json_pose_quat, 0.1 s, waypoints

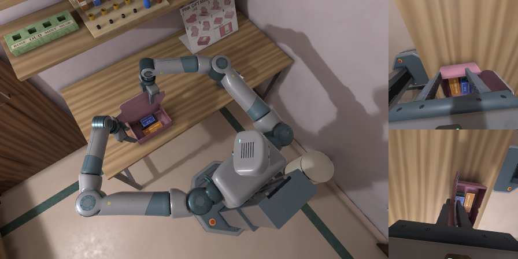R 665 117 163, 1 14 -99, -100 5 0, 19. L 593 314 80, -1 -27 -96, 100 -5 0, 76. Base. Camera 41 302 1205, 30 -24 -92, -61 -79 1
{"right": {"position": [0.665, 0.117, 0.163], "rotation": [0.052, -0.687, 0.723, 0.046], "gripper": 0.019}, "left": {"position": [0.593, 0.314, 0.080], "rotation": [0.095, 0.717, 0.683, -0.100], "gripper": 0.076}, "base": [0.000, 0.000, 0.000]}

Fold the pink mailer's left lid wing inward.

{"right": {"position": [0.666, 0.118, 0.162], "rotation": [0.049, -0.685, 0.726, 0.048]}, "left": {"position": [0.593, 0.313, 0.073], "rotation": [0.089, 0.720, 0.681, -0.096]}, "base": [0.000, 0.000, -0.001]}
